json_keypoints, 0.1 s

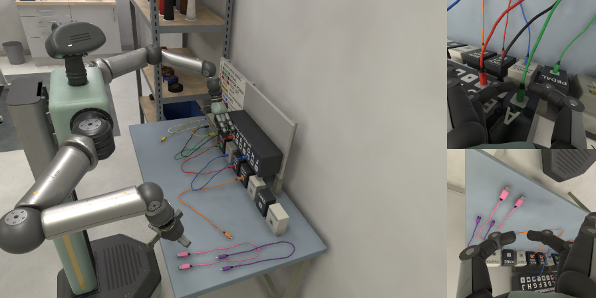R 272 -452 153, 28 26 -92, -52 85 8, 16, tips 0 -18 129, 23 101 131, 0 16 130, -23 102 129. L 664 101 180, 7 -40 -91, -1 92 -40, 17, tips 0 18 129, 23 -102 130, 0 -17 130, -23 -101 130. Base. Camera 99 -1102 1020, 36 73 -59, 92 -39 8
{"right": {"points": [238.2, -482.8, 263.7, 281.3, -467.0, 151.3, 262.7, -436.4, 154.2], "thumb": [0.0, -17.8, 128.9], "index": [23.0, 101.0, 130.7], "middle": [0.0, 15.9, 130.4], "ring": [-23.0, 102.5, 128.9]}, "left": {"points": [654.9, 148.6, 289.5, 663.5, 117.7, 172.4, 663.8, 83.7, 187.2], "thumb": [0.0, 18.3, 128.6], "index": [23.0, -101.8, 129.9], "middle": [0.0, -16.6, 130.4], "ring": [-23.0, -101.4, 130.2]}, "base": [0.0, 0.0, 0.000]}

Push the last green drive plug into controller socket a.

{"right": {"points": [238.7, -482.4, 263.6, 281.7, -466.7, 151.3, 263.2, -436.3, 154.1], "thumb": [0.0, -17.9, 129.0], "index": [23.0, 103.3, 128.5], "middle": [0.0, 16.1, 130.1], "ring": [-23.0, 102.7, 128.6]}, "left": {"points": [655.5, 149.3, 291.0, 664.1, 118.1, 174.0, 664.7, 84.3, 188.8], "thumb": [0.0, 18.0, 128.7], "index": [23.0, -102.5, 129.7], "middle": [0.0, -16.7, 130.6], "ring": [-23.0, -101.8, 129.4]}, "base": [0.1, 0.0, 0.000]}
